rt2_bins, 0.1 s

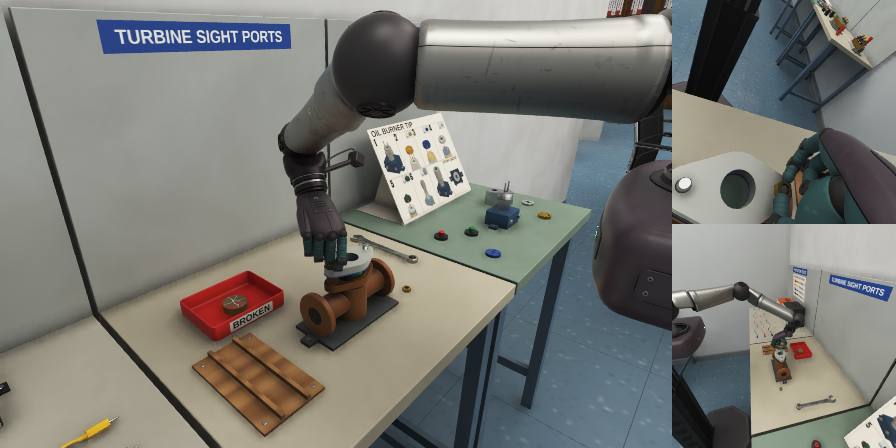R 546 42 133, 0 -1 -100, -86 50 -1, 4, tips 18 33 106, 18 60 108, 7 44 65, -9 41 58, -21 39 53. Base. Camera 121 543 505, 58 -71 -40, -78 -63 -1

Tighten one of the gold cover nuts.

0 128 128 128 128 128 85 255 128 128 128 128 128 128 128 128 128 128 128 128 128 128 128 128 128 128
